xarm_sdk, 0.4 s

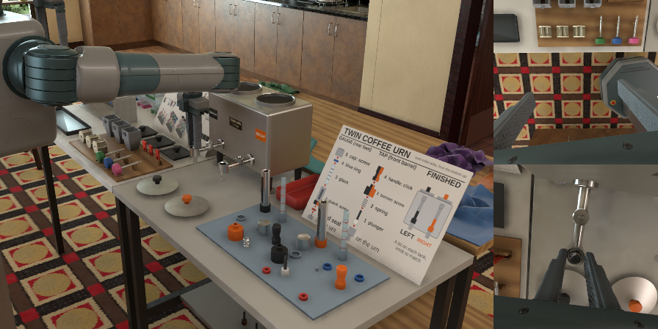R 649 24 129, 1 0 -100, -14 -99 0, 28. L 420 473 431, 0 0 -100, 0 -100 0, 128. Base. Camera -402 -1267 790, 65 64 -41, 71 -71 1
right.set_servo_cartesian([648.8, 23.9, 129.5, -179.9, -0.4, -8.0])
right.set_gripper_position(184)
left.set_servo_cartesian([419.9, 472.6, 431.2, 180.0, 0.1, 0.1])
left.set_gripper_position(850)
base.move(0.0, 0.0, 0.0)

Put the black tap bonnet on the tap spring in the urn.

right.set_servo_cartesian([647.9, 18.8, 170.0, -180.0, -0.3, -7.5])
right.set_gripper_position(403)
left.set_servo_cartesian([419.9, 472.7, 431.1, 180.0, 0.1, 0.1])
